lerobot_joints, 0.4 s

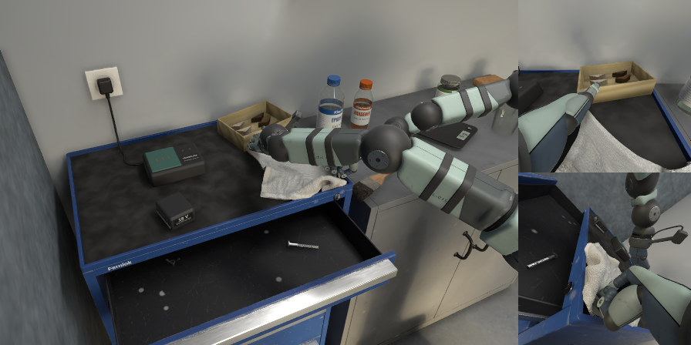R joints 113 -18 59 64 21 -3 -46, 535 258 134, 15 20 -97, 55 80 25, 0, tips 18 37 68, 14 41 105, 5 36 62, -8 34 56. L joints 115 24 -13 47 -43 -22 43, 700 330 160, 15 -67 -73, -94 -33 11, 22, tips 46 -87 63, 22 -118 84, 3 -125 88, -15 -122 81. Torso joints 702. Camera -87 864 806, 68 -41 -61, -51 -86 0
{"right_j1.pos": 112.6, "right_j2.pos": -17.8, "right_j3.pos": 58.8, "right_j4.pos": 63.9, "right_j5.pos": 20.6, "right_j6.pos": -3.2, "right_j7.pos": -46.0, "right_grip.pos": 0, "right_thumb_x.pos": 17.6, "right_thumb_y.pos": 36.8, "right_thumb_z.pos": 67.7, "right_index_x.pos": 14.3, "right_index_y.pos": 40.6, "right_index_z.pos": 104.7, "right_middle_x.pos": 5.2, "right_middle_y.pos": 36.4, "right_middle_z.pos": 62.3, "right_ring_x.pos": -8.2, "right_ring_y.pos": 34.1, "right_ring_z.pos": 55.9, "left_j1.pos": 114.6, "left_j2.pos": 24.5, "left_j3.pos": -13.1, "left_j4.pos": 46.9, "left_j5.pos": -43.3, "left_j6.pos": -22.2, "left_j7.pos": 42.8, "left_grip.pos": 28, "left_thumb_x.pos": 46.5, "left_thumb_y.pos": -87.0, "left_thumb_z.pos": 62.5, "left_index_x.pos": 22.5, "left_index_y.pos": -118.4, "left_index_z.pos": 84.2, "left_middle_x.pos": 3.4, "left_middle_y.pos": -125.3, "left_middle_z.pos": 87.9, "left_ring_x.pos": -14.9, "left_ring_y.pos": -121.6, "left_ring_z.pos": 81.3, "t1.pos": 701.7}

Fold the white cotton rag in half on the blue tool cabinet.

{"right_j1.pos": 112.3, "right_j2.pos": -18.8, "right_j3.pos": 58.2, "right_j4.pos": 64.7, "right_j5.pos": 22.6, "right_j6.pos": -4.6, "right_j7.pos": -45.2, "right_grip.pos": 0, "right_thumb_x.pos": 17.8, "right_thumb_y.pos": 37.5, "right_thumb_z.pos": 67.2, "right_index_x.pos": 16.6, "right_index_y.pos": 26.4, "right_index_z.pos": 97.9, "right_middle_x.pos": 4.8, "right_middle_y.pos": 36.8, "right_middle_z.pos": 62.6, "right_ring_x.pos": -8.0, "right_ring_y.pos": 33.8, "right_ring_z.pos": 56.0, "left_j1.pos": 113.6, "left_j2.pos": 24.9, "left_j3.pos": -12.2, "left_j4.pos": 45.1, "left_j5.pos": -43.5, "left_j6.pos": -23.4, "left_j7.pos": 43.1, "left_grip.pos": 32, "left_thumb_x.pos": 46.7, "left_thumb_y.pos": -87.1, "left_thumb_z.pos": 62.8, "left_index_x.pos": 22.8, "left_index_y.pos": -120.3, "left_index_z.pos": 81.5, "left_middle_x.pos": 3.5, "left_middle_y.pos": -130.1, "left_middle_z.pos": 84.7, "left_ring_x.pos": -14.9, "left_ring_y.pos": -122.5, "left_ring_z.pos": 80.4, "t1.pos": 701.0}
